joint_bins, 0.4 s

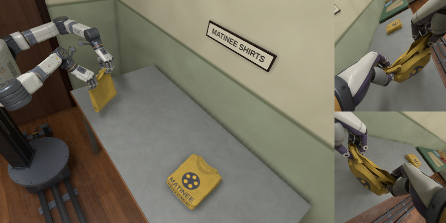R joints 114 30 -100 109 71 -82 99, 562 -64 271, 7 12 -99, 96 -27 4, 5, tips 16 38 124, 21 58 126, 4 58 125, -13 52 121, -28 54 109. L joints 101 35 -89 85 99 -58 12, 629 68 272, -6 -13 -99, -76 65 -4, 6, tips 15 -40 122, 21 -60 124, 4 -62 124, -13 -58 122, -28 -60 109. Torso joints 655. Base. Camera 806 -1032 1026, 15 69 -71, 99 -14 8

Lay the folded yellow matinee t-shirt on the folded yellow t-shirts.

124 144 133 129 131 149 87 0 128 128 128 128 128 128 128 128 128 128 128 128 128 128 128 139 134 119 155 101 127 190 0 128 128 128 128 128 128 128 128 128 128 128 128 128 128 128 128 128 128 128
